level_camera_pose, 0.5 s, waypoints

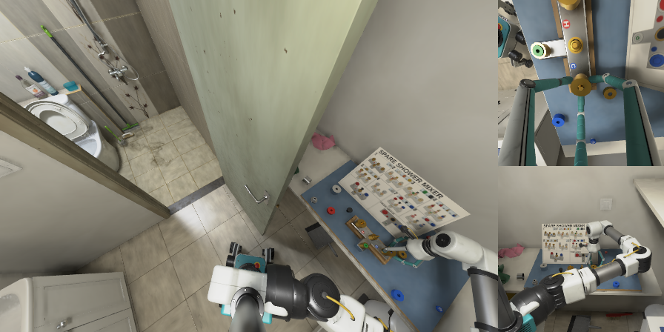R 667 890 54, 0 100 1, 100 0 -7, 37, tips 0 -25 198, 22 11 198, -21 13 198. Base. Camera 1831, 0 86 51, 100 1 0
R667722263500600501600500493037t500500500i500500500m500500500 B500500500

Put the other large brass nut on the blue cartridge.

R667723263500600500515500401023t500521493i467485487m532481487 B500501500
